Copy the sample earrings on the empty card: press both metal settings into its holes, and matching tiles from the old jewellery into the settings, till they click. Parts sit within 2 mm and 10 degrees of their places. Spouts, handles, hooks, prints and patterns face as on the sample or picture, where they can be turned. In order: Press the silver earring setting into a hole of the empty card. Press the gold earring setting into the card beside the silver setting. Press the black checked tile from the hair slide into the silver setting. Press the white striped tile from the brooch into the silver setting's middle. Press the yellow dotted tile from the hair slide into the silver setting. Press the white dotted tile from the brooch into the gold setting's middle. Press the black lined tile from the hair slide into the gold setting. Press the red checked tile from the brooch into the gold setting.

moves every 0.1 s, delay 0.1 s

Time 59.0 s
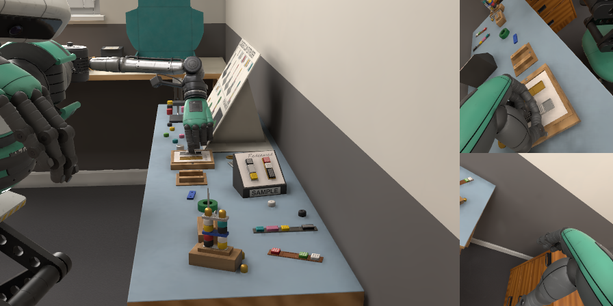C517 R441550398500600501598500482096t515488623i521606624m504606625r487607622l472604602e336524391 L474609601500600507490493599000t517460607i519448607m506457574r490460566l479461559e393555626

L500510501m500500497r500500497l500500498
L499509502l500500497
Lt501495498i501503500m500500497r500500497
Lt501492497i501506499m500500497r500500497l501499498
Lt501490495i501508498m500500497l501499498
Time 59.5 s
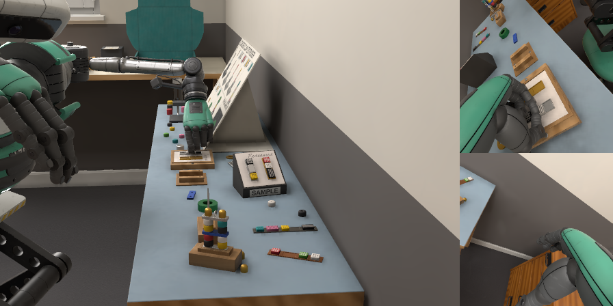C517 R441550398500600501598500482096t515488623i521606624m504606625r487607622l472604602e336524391 L474610600500600507490493599000t518461606i520449605m506457570r490460562l478461556e393554626

Lm500500497r500500497l501499498
L499506502m500500497l500499498
L500503503m500500497r500499497l500500498
L500499502t501491496m500500497l500500498
L500495502r500499498l500499498
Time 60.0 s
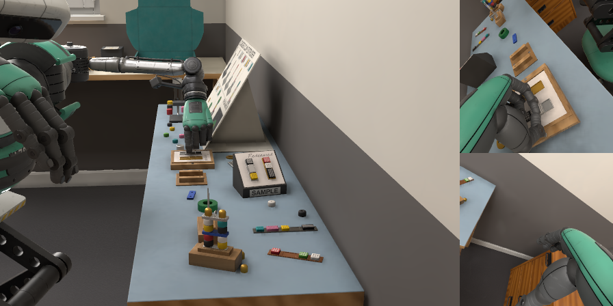C517 R441550398500600501598500482096t515488623i521606624m504606625r487607622l472604602e336524391 L474609601499600507490493599000t517460605i521450606m506457566r490460559l478459553e393555626

L500494501m500499498r500499498l500499498
L500495500t502491496
Lt502491495m500499499r500499499
Lm500499499r500498499
Lt502491495
L500497500
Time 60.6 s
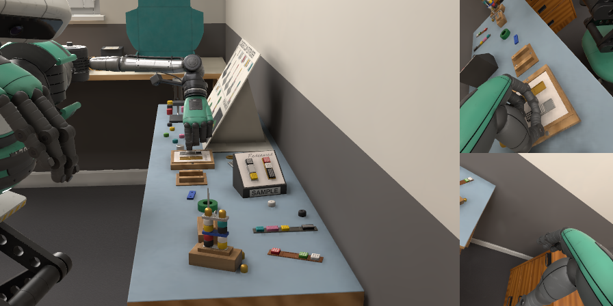C517 R441550398500600501598500482096t515488623i521606624m504606625r487607622l472604602e336524391 L474608601499600507490493599000t517459606i521450607m506455563r490457556l478458551e393554626

L500489498t501498498i500501498m500501503r500501502l500501501
L500481493t500507500i498491500m500502507r500502506l500501503
L502477479499500500500t500512502i498485501m500501507l501502508
L503480464m500500506r500502508
L506488451t500507500i498492501m500500506r500501505
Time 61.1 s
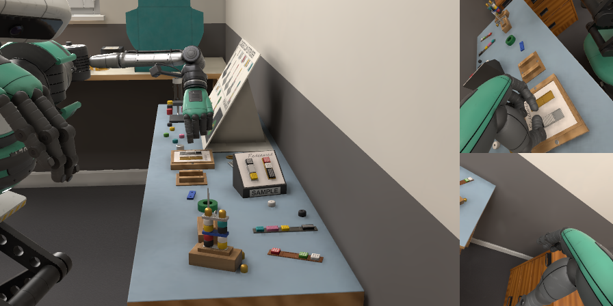C517 R441550398500600501598500482096t515488623i521606624m504606625r487607622l472604602e336524391 L474600596500600506490494599004t517467607i519440607m506457569r490459561l478460556e393554626

L508495444499500500500t500502499r500501503e519501500
L510499442r500500502e524502500
L512500443
L514499444
L516500445498500500500
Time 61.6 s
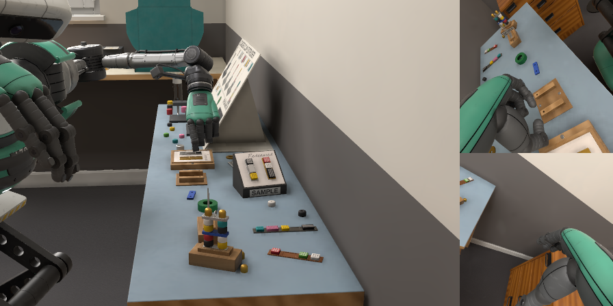C517 R441550398500600501598500482096t515488623i521606624m504606625r487607622l472604602e335524391 L479598568499600506490494599011t517471606i518435608m506457574r490460566l479461559e404554626

L519500445
L521500446t500499500
L523500446499499499500
L525500448
L527500449498500499500e547497475
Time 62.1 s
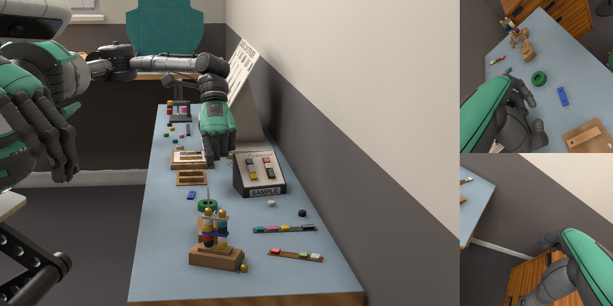C517 R441550398500600501598500482096t515488623i521606624m504606625r487607622l472604602e336524391 L489598540499600504490496599010t517470606i518435608m506457574r490460566l479461559e426553620

L529500450
L531499451
L533499452499499499500
L536499453
L537500455e536498457
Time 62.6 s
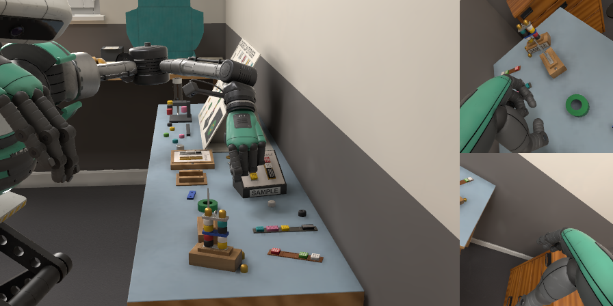C517 R441550398500600501598500482096t515488623i521606624m504606625r487607622l472604602e336524391 L503598515499600502490498599010t517470606i518435608m506457574r490460566l479461559e448552604

L538502456499500499500e532498455
L539506459e528501453
L536515465498500499500e523508456
L529523473
L519528485
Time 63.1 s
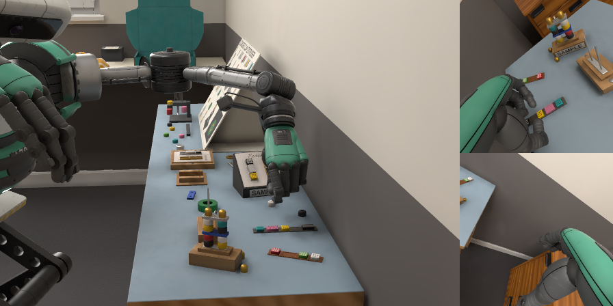C517 R441550398500600501598500482096t515488623i521606624m504606625r487607622l472604602e335524391 L521602494499600501490499600010t517470606i518435608m506457574r490460566l479461559e464553581

L510524494
L504514499
L501504500
hold
hold
L500504499
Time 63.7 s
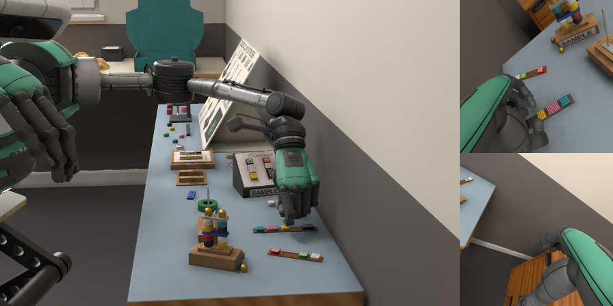C517 R441550398500600501598500482096t515488623i521606624m504606625r487607622l472604602e336524391 L524610491500600500490500599010t517470606i518435608m506457574r490460566l479461559e466557575

L500508498500499500500
L500510498
L501508499
L501505500
L500502500
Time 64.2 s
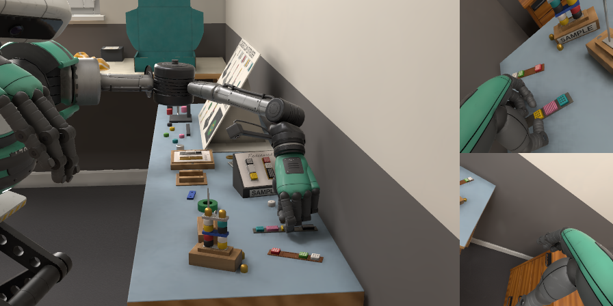C517 R441550398500600501598500482096t515488623i521606624m504606625r487607622l472604602e336524391 L524613491500600500489500599010t517470606i518435608m506457574r490460566l479461559e466559574

hold
Lt500498500i500502500
Lt500496500i500504500
Li500505500
Lt500497500i500505500
Li500505500
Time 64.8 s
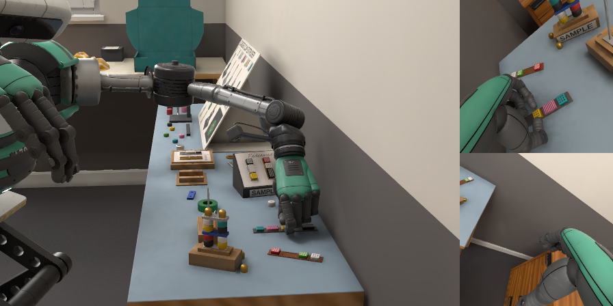C517 R441550398500600501598500482096t515488623i521606624m504606625r487607622l472604602e336524391 L525614490500600500489500599005t517467606i518438608m506457574r490460566l479461559e466559574

Lt500498500i500505500
Lt500501500i500503500
Lt501500499i501502498r500500499
Lt501497498i501504497m500500497r500500497l500500498
Lt501497498
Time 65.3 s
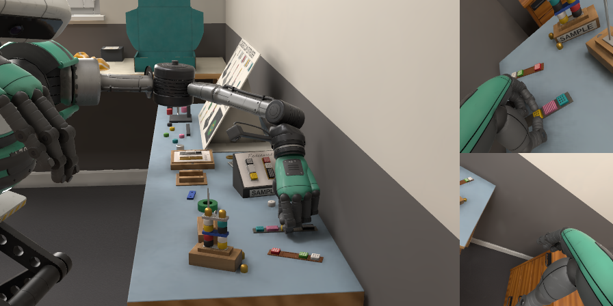C517 R441550398500600501598500482096t515488623i521606624m504606625r487607622l472604602e336524391 L525614490500600500489500599003t517467606i518442609m506457574r490460566l479461559e466559574

Lt500496498i500505498m500500497r500500497l500500497
Lt500495498i501505498m500500497r500500497
Lt500494497i501506497m500500497l501499498
Lt500493497i501507497m500500497r500500497l501499498
Lm500500497r500500497l501499498
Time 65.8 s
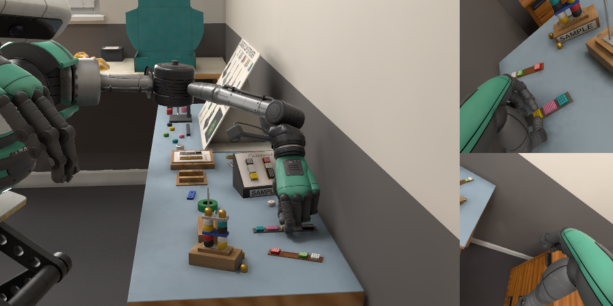C517 R441550398500600501598500482096t515488623i521606624m504606625r487607622l472604602e336524391 L525614490500600500489500599003t518467606i518442608m506457569r491460562l479460556e466559574

hold
Lm500500497r500499497l500500498
L499495501
L498487502
L492480507m500499498r499499499l500499498
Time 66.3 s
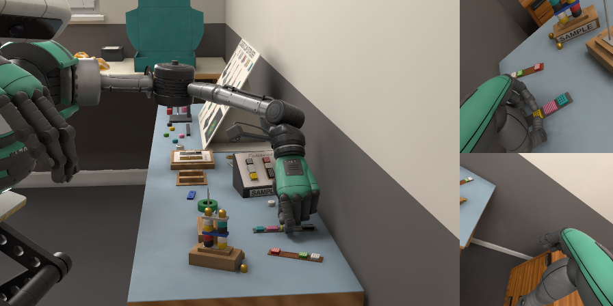C517 R441550398500600501598500482096t515488623i521606624m504606625r487607622l472604602e336524391 L524613491500600500489500599003t517467607i518442609m506457565r491460558l479459553e466559574

L481479517e490487527
L470484528e483488540
L463492536m500499499r500499499e476493547
L461498540e471498547
L461500542e467500546
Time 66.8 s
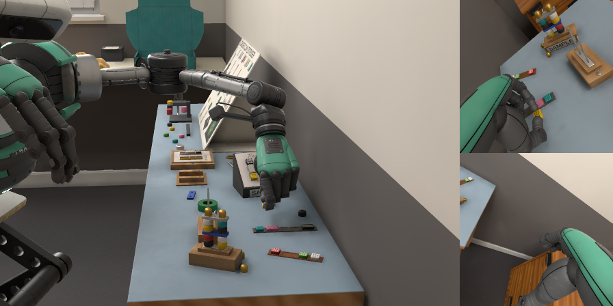C517 R441550398500600501598500482096t515488623i521606624m504606625r487607622l472604602e336524391 L514606501501600500489500599003t517467607i518442609m506455563r490459557l479458551e460554589

L462500543e463500544
L463501545e460502540
L466500546e457500537
L467500547e455499533
L468502548
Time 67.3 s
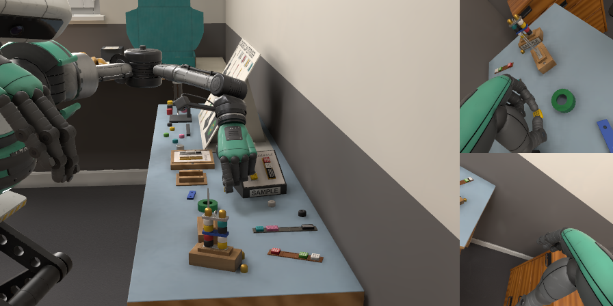C517 R441550398500600501598500482096t515488623i521606624m504606625r487607622l472604602e335524391 L496605522501600500489500599003t517467607i518442609m506455563r490458556l479458551e441554611

L471500550
L473501551
L475500552
L477500553
L479500554
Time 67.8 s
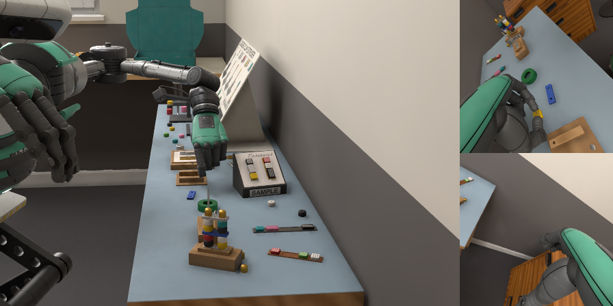C517 R441550398500600501598500482096t515488623i521606624m504606625r487607622l472604602e336524391 L482606547501600500489500599003t517467607i518442609m506455563r490458556l479458551e416554623

L481500554
L483500555
L485500556e465501501
L486500556e471503499
L489500554
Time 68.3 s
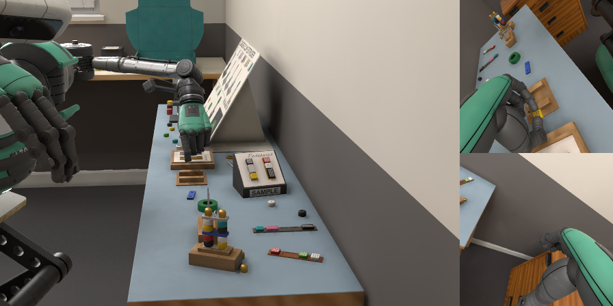C517 R441550398500600501598500482096t515488623i521606624m504606625r487607622l472604602e336524391 L473606574500600500489500599003t517467607i518442609m506455563r490458556l479458551e395554626

L491502550
L495502541
L496505529
L498505517
L499503507
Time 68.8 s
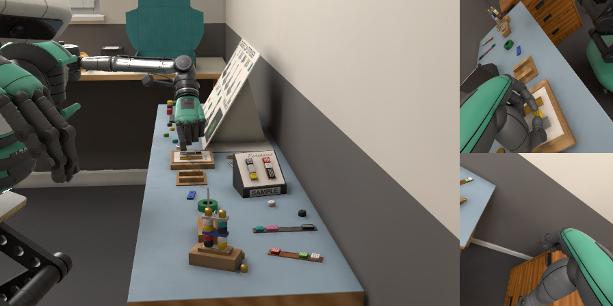C517 R441550398500600501598500482096t515488623i521606624m504606625r487607622l472604602e336524391 L469606597500600500489500599003t517467607i518442609m506455563r490458556l479458551e387554625

hold
hold
hold
L500500500500500502500
L500501500499500503500
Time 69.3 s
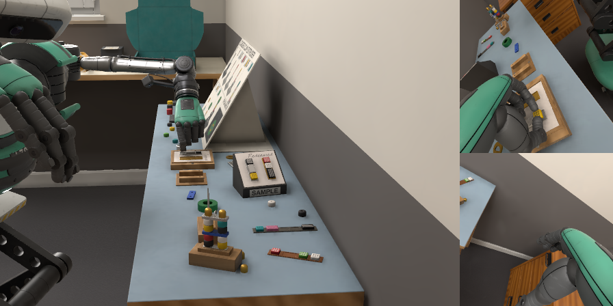C517 R441550398500600501598500482096t515488623i521606624m504606625r487607622l472604602e336524391 L469607598500600500489500599003t517467607i518442609m506455563r490458556l479458551e387554625

L500503500499500503500
L500504500
L500504500
L500504500
L500503500
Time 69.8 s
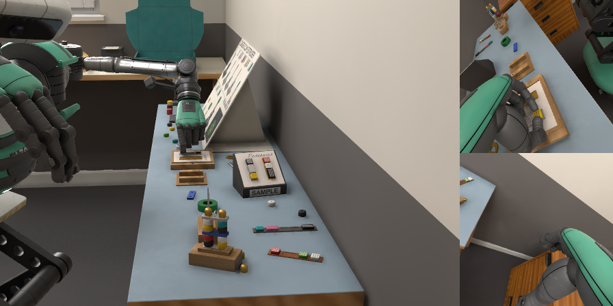C517 R441550398500600501598500482096t515488623i521606624m504606625r487607622l472604602e336524391 L469609598496600499489500599003t517467607i518442609m506455563r490458556l479458551e389554625

hold
hold
L500503500t501491496i502509495r499499500
L500506500t501490495i502510494
L500508500
L500509500
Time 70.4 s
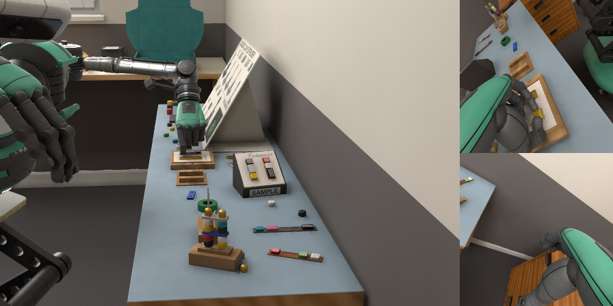C517 R441550398500600501598500482096t515488623i521606624m504606625r487607622l472604602e336524391 L469610598497600499489500599003t517467606i518442608m506455563r490457556l479458551e389553626

L501509500
hold
hold
hold
hold
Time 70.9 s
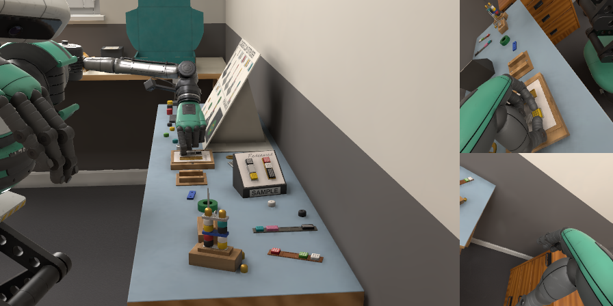C517 R441550398500600501598500482096t515488623i521606624m504606625r487607622l472604602e336524391 L469610598497600499489500599004t517466606i518441607m506455563r489457556l478458551e389553626

L499503501t501495498i501506498
L499500501t501500500i500501500
L500500501t500501500i500499500
Lt500502501i500498500
Lt500504502i500497500
Lt500503500
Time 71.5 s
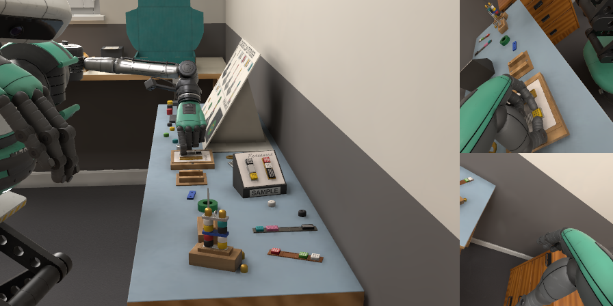C517 R441550398500600501598500482096t515488623i521606624m504606625r487607622l472604602e336524391 L469610598497600499489500599005t518467606i518440607m506455563r489457556l478458551e389553625

Lt500504500i500498500
hold
L500496498t500501500i500498500m500501505r500501502l500501504
L500487495500500499500t500499500i499498500m500501506r500502506l500501503
L501483486501501498500m500500506r500501504l501502506
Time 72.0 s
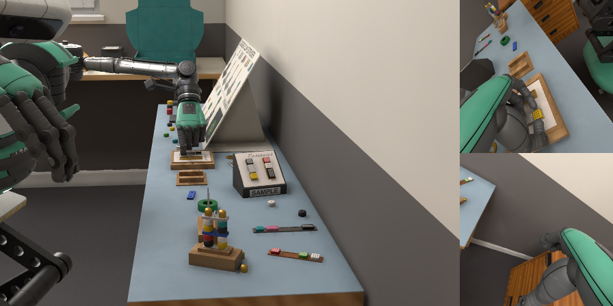C517 R441550398500600501598500482096t515488623i521606624m504606625r487607622l472604602e336524391 L469609598497600499489500599010t518471606i518437607m506456565r490458557l478459552e389553626

L502487470501502497500m500500506l500500503
L505493455501504497500m500500505r500500502l500500503e508503501
L507497445501504496500m500500502l500500502e514504501
L509499442501504496500m500500502r500500502
L510500442500504496500r500500502
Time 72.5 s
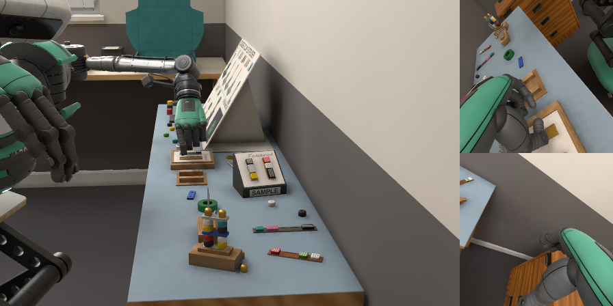C517 R441550398500600501598500482096t515488623i521606624m504606625r487607622l472604602e336524391 L471605579502600502494498600009t518470606i518436607m506456572r490459562l478460557e392554626

L513499442500505495500r500500502l501500501
L514500443500505495500r500500502
L515500443500504495500m500500501
L517500444500504495500r500501501l500501501
L519500444500504495500r500501501
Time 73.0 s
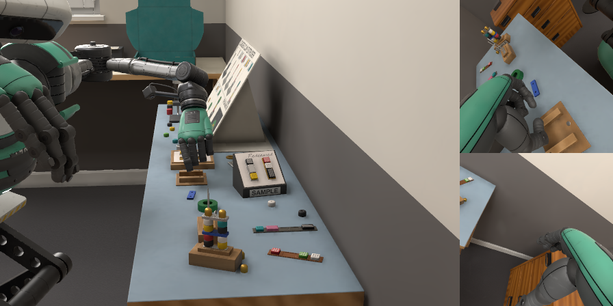C517 R441550398500600501598500482096t515488623i521606624m504606625r487607622l472604602e336524391 L478605550510600502501498600009t518470606i518436607m506456574r490459565l479460559e409554625

L521500445500505495500
L523500446500505495500e552499478
L525499447500504495500e551497474
L527499447500504495500
L528501448500504495500
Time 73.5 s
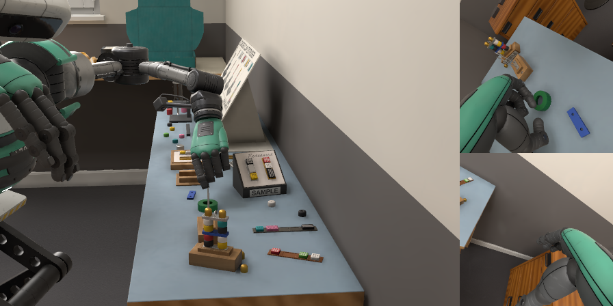C517 R441550398500600501598500482096t515488623i521606624m504606625r487607622l472604602e335524391 L489604523517598502509497600009t518470606i518436607m506456574r490460566l478461560e435554615

L531499449499504494500
L532500451499504495500
L533500452499505495500e536499457
L535500452500505495500
L537499453500504494500
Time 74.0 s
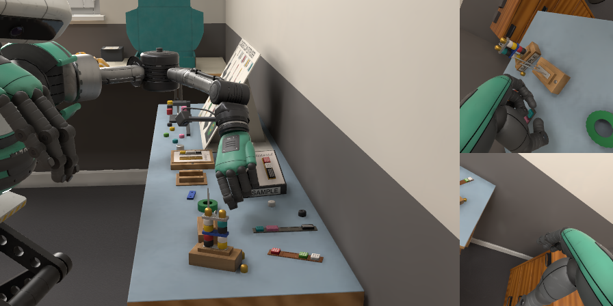C517 R441550398500600501598500482096t515488623i521606624m504606625r487607622l472604602e336524391 L504605497525597499517496598009t518470606i518436607m506456574r490460566l478461560e456554596

L538500455499504494500
L539500457499504494500
L540500458499505495500e517502446
L541500459499505495500
L540502462499504495500
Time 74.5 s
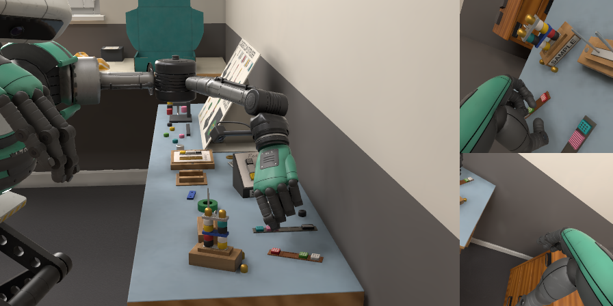C517 R441550398500600501598500482096t515488623i521606624m504606625r487607622l472604602e336524391 L523605474532595496525496597009t518470606i518436607m506456574r490460566l478461560e468556570

L534507469500503495500
L524514480500502496500
L513516491500502497500
L506511498
hold
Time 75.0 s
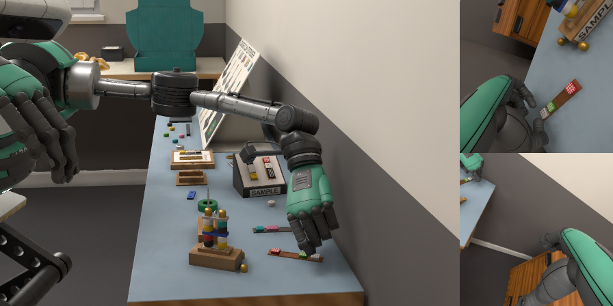C517 R441550398500600501598500482096t515488623i521606624m504606625r487607622l472604602e336524391 L535610462537593494529495595009t518470606i518436607m506456574r490460566l478461560e470559548

hold
hold
L499504499
L499508498
L499510498
L500508499
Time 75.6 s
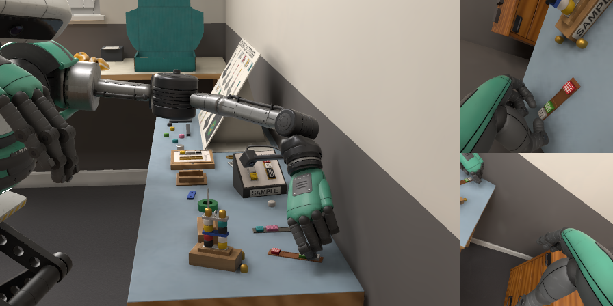C517 R441550398500600501598500482096t515488623i521606624m504606625r487607622l472604602e336524391 L535612462537593494529495595009t518470606i518436607m506456574r490460566l478461560e469561547

L499505500
hold
hold
Lt500498500i500502500
Lt500495500i501505500
hold
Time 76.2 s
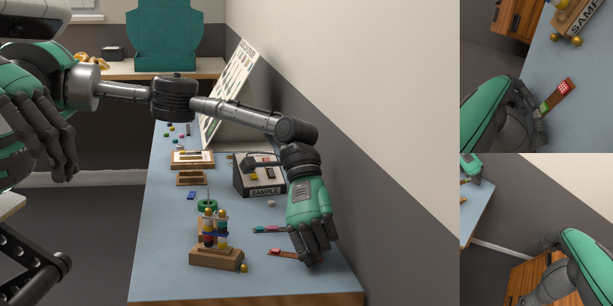C517 R441550398500600501598500482096t515488623i521606624m504606625r487607622l472604602e336524391 L535614461537593494529494595009t518470606i518436607m506456574r490460566l478461560e469562547

Li501505500
Lt500499500i500502500
Lt500501499i500502499m500500499
Lt500499498i500504497m500500497r500499498l501499498
Lt501496498i501505497r500500497
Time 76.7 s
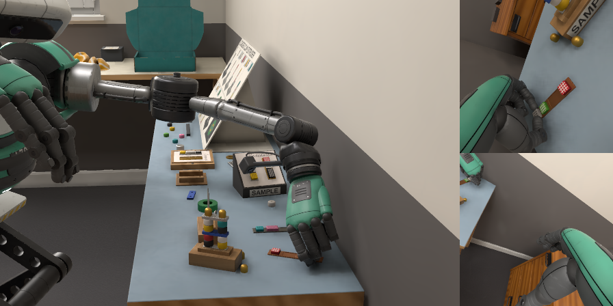C517 R441550398500600501598500482096t515488623i521606624m504606625r487607622l472604602e336524391 L535614461537593494529495595004t518467606i518440608m506456574r490460566l478461560e469562547

Lt501496498m500500497l501499497
Lt501494498i501506498m500500497r500500497
Lm500500497r500500497l501500498
Lm500500497l500500498
Lm500500497r500500497l500500498
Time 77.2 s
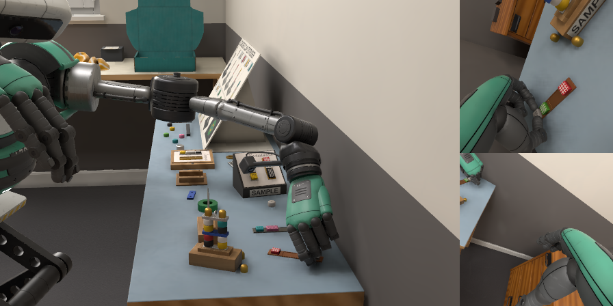C517 R441550398500600501598500482096t515488623i521606624m504606625r487607622l472604602e336524391 L535614461537593494529495595003t518466606i518441608m507456569r490460561l479460556e469562547

hold
L500495501m500500497r500499497l500499498
L498486502500499500500
L491479508500498500500i501507497m500500497r500499498l500499498e501486521
L480478520500497500500e500484541
L469484532500496500500e497486556
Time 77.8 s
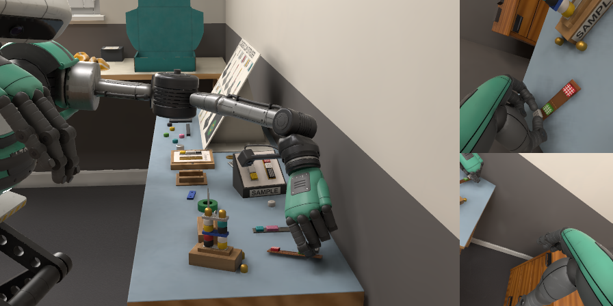C517 R441550398500600501598500482096t515488623i521606624m504606625r487607622l472604602e336524391 L533609463537593494528494596003t518466606i518442608m507456564r490459558l478459553e470559550

L462492540500495500500t500493497m500499499r500499499l500499499e491490563
L460498543500495500500e485492562
L460500545500495501500e480494559
L462500546500495501500e476495556
L463501548500495501500e472497553
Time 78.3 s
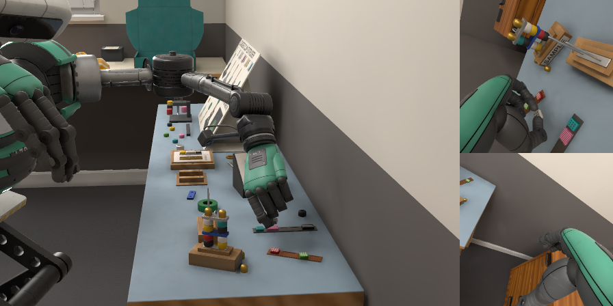C517 R441550398500600501598500482096t515488623i521606624m504606625r487607622l472604602e335524391 L516605482539592497520495598003t518467607i518442608m507455563r490458556l478458551e465554579

L465501549500495501500e468499550
L467500550500495501500e464499547
L468501551501495501500
L471500552501495501500
L473500554500495501500
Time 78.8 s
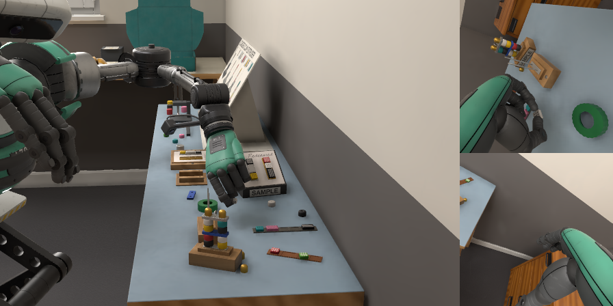C517 R441550398500600501598500482096t515488623i521606624m504606625r487607622l472604602e336524391 L499605507538592500512495599003t518467607i518442608m507455563r490458556l478458551e448553605

L474500555500495501500
L476500556501495500500
L478500556501495500500
L480501556501496501500
L482501557500496501500
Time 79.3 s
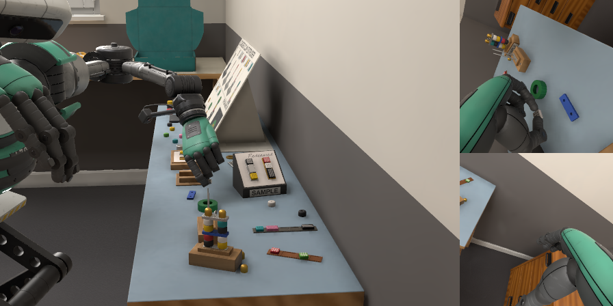C517 R441550398500600501598500482096t515488623i521606624m504606625r487607622l472604602e336524391 L487605534538592504503495600003t518467607i518442608m507455563r490458556l478458551e420554622

L485500558500495501500e440502508
L486500560501495500500e443505502
L488500560501495500500e449506498
L489500560501495501500e454504496
L492500558500495501500e465504494
